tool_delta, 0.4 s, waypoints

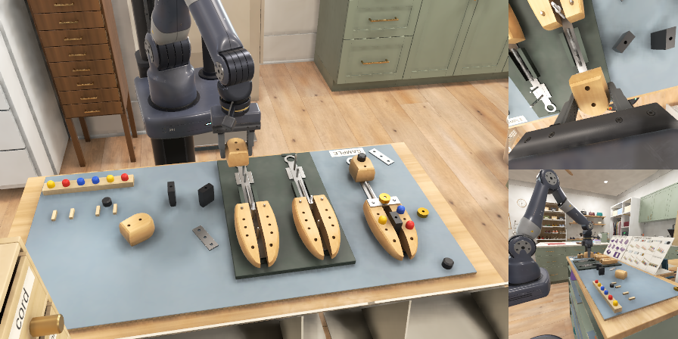R -37 653 847, 0 100 -1, -99 0 -17, 55. Base. Camera 766, 1 64 77, 100 -1 0

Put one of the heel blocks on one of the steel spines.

R493479511500499501494 B500500500
